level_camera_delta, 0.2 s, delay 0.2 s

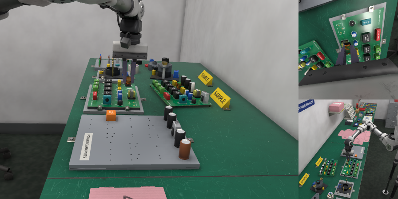R -52 265 929, 0 100 0, -99 0 -12, 14. Base. Camera 342, 2 34 94, 100 -7 0

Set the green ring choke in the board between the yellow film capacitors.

R465515586500500500486 B500500500
